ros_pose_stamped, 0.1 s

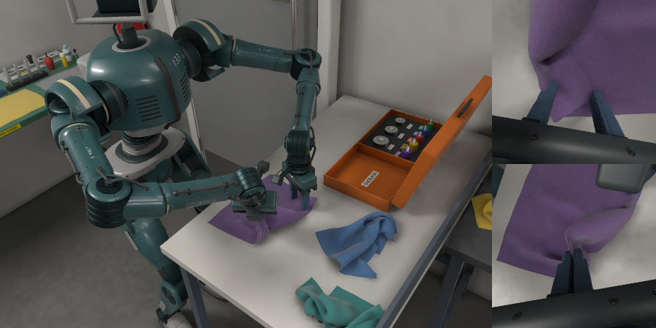R 423 -1 68, -22 36 -91, 85 52 0, 3. L 446 151 15, 0 0 -100, -93 37 1, 46. Base. Camera 968 -587 879, -55 56 -62, 76 64 -9
right_pose: {position: {x: 0.4227, y: -0.0012, z: 0.0683}, orientation: {x: -0.477, y: -0.852, z: -0.106, w: 0.188}}
right_gripper: {position: 0.0027}
left_pose: {position: {x: 0.4460, y: 0.1507, z: 0.0148}, orientation: {x: 0.562, y: -0.827, z: -0.002, w: 0.001}}
left_gripper: {position: 0.0459}
base: {forward: 0.0000, left: 0.0000, turn_left: 0.000}

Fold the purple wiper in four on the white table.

right_gripper: {position: 0.0050}
left_pose: {position: {x: 0.4460, y: 0.1507, z: 0.0138}, orientation: {x: 0.566, y: -0.824, z: -0.002, w: 0.001}}
left_gripper: {position: 0.0359}
base: {forward: 0.0001, left: -0.0001, turn_left: 0.000}
